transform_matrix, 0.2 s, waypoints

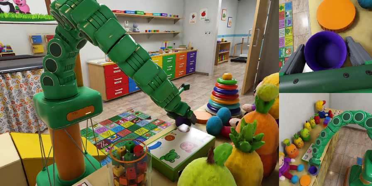R 625 305 820, 1 71 -70, 100 -1 0, 85. Camera 990 -323 1174, -68 66 -32, 70 71 -2
matrix: 0.006 1.000 0.005 0.625 0.704 -0.008 0.710 0.305 0.710 -0.001 -0.704 0.820; gripper: 0.085

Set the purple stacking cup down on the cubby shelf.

matrix: 0.008 1.000 0.004 0.625 0.707 -0.009 0.707 0.303 0.707 -0.003 -0.707 0.826; gripper: 0.094
